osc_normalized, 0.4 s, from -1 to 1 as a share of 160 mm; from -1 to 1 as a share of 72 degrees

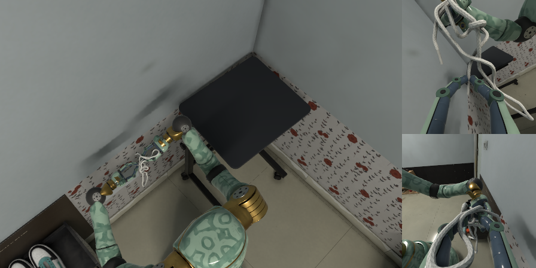R 400 -42 1063, 4 95 -31, 100 -4 0, 0, tips 0 0 97, 0 6 98. L 432 -18 991, 0 -100 -3, -77 2 -64, 0, tips 0 5 98, 0 -5 99. Camera -98 225 2291, 32 -34 -88, -68 -73 4

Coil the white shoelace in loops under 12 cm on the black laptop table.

[0.001, 0.000, -0.002, 0.035, 0.000, 0.000, 1.00, 0.000, 0.000, 0.000, 0.000, 0.000, 0.000, -0.006, 0.059, 0.013, 0.001, 0.042, 0.000, 1.00, 0.000, -0.005, -0.009, 0.000, 0.009, -0.009]
